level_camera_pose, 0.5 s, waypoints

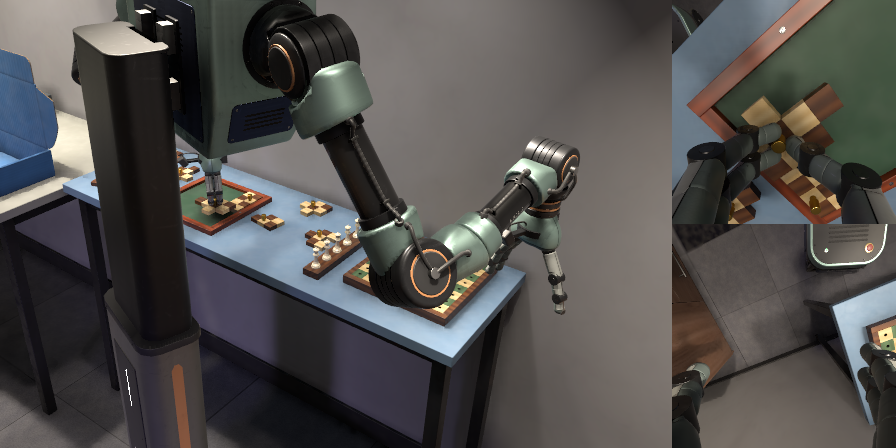R 352 683 1005, 0 100 0, -57 0 82, 126, tips 0 -75 146, 12 74 147, -12 74 147. L -300 861 1642, 3 100 2, -22 -2 97, 2, tips 0 9 145, 12 -11 146, -12 -9 147. Base. Camera 919, 1 49 87, 100 -3 0
R588671501500600500443500582126t500500500i500500500m500500500 L425715660503600502478498597002t500500500i500500500m500500500 B500500500

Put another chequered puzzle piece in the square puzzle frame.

L425716660502600503478498597000t500497499i500502499m500502499 B500500499
